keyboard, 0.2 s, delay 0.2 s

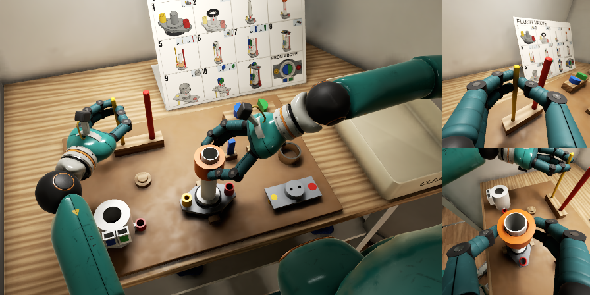R 18 594 431, -78 62 -7, -8 1 100, 51, tips 0 -34 145, 12 34 146, -12 33 146. L -192 607 560, 20 17 96, 98 0 -20, 3, tips 0 9 145, 12 -10 147, -12 -11 146. Base. Camera 770, 4 79 61, 100 -6 0

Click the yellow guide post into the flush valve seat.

R> f31 w1 x15 L> x3
